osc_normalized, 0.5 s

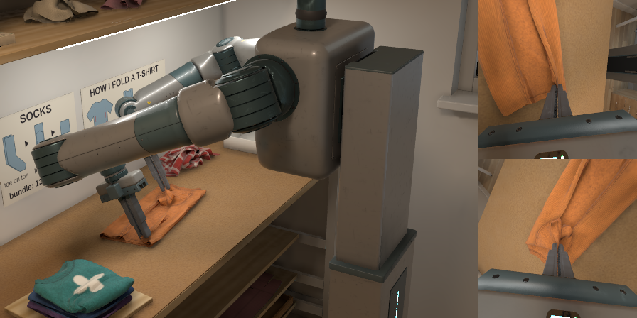R 609 -198 45, -30 -19 -93, 75 56 -36, 4. L 497 51 28, -42 -6 -91, -90 -12 42, 4. Base. Camera -535 1322 892, 47 -80 -37, -87 -50 -1

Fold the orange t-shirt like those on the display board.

[0.009, 0.003, -0.017, -0.013, 0.016, 0.019, 0.90, 0.006, -0.002, -0.007, -0.002, 0.015, 0.001, 0.90, 0.000, 0.000, 0.000]
